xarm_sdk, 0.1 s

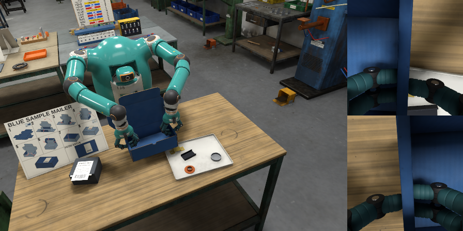R 567 -120 911, -10 4 -99, 0 100 4, 4, tips 0 -9 129, 12 12 130, -12 13 130. L 565 119 913, -11 -3 -99, 0 100 -3, 4, tips 0 9 128, 12 -12 130, -12 -12 130. Base. Camera 1486 -183 1739, -76 26 -59, 38 92 -7
right.set_servo_cartesian([567.4, -120.1, 910.6, 177.9, -5.9, -179.6])
right.set_gripper_position(30)
right.move_thumb(0.0, -9.1, 128.6)
right.move_index(11.5, 12.5, 130.0)
right.move_middle(-11.5, 12.5, 130.1)
left.set_servo_cartesian([565.0, 118.8, 912.6, -178.2, -6.1, 179.8])
left.set_gripper_position(30)
left.move_thumb(0.0, 9.4, 128.5)
left.move_index(11.5, -12.3, 130.3)
left.move_middle(-11.5, -12.1, 129.5)
base.move(0.0, 0.0, 0.0)

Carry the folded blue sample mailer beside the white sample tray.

right.set_servo_cartesian([566.7, -118.9, 910.9, 177.9, -5.9, -179.6])
right.set_gripper_position(0)
right.move_thumb(0.0, 0.4, 122.1)
right.move_index(11.5, 3.7, 125.6)
right.move_middle(-11.5, 3.8, 125.8)
left.set_servo_cartesian([564.5, 119.0, 912.9, -178.1, -6.1, 179.7])
left.set_gripper_position(0)
left.move_thumb(0.0, -0.4, 122.1)
left.move_index(11.5, -3.8, 125.3)
left.move_middle(-11.5, -3.9, 125.3)
base.move(9.1, -25.4, -0.2)
